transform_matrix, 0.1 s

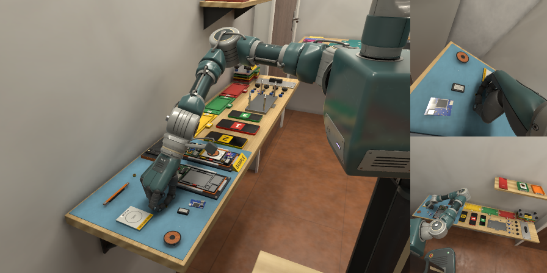R 492 23 799, 1 0 -100, 51 86 0, 0, tips 18 39 105, 19 55 107, 6 44 65, -10 41 58, -21 40 53. Base. Camera 332 595 1325, 8 -87 -48, -100 -9 0
matrix: -0.862 0.507 0.012 0.492 0.507 0.862 -0.003 0.023 -0.012 0.003 -1.000 0.799; gripper: 0.000; thumb: 0.018 0.039 0.105; index: 0.019 0.055 0.107; middle: 0.006 0.044 0.065; ring: -0.010 0.041 0.058; little: -0.021 0.040 0.053
base: 0.000 0.000 0.000

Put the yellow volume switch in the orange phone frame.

matrix: -0.862 0.507 0.012 0.492 0.507 0.862 -0.003 0.023 -0.011 0.003 -1.000 0.804; thumb: 0.018 0.044 0.103; index: 0.020 0.051 0.105; middle: 0.006 0.045 0.063; little: -0.021 0.041 0.052
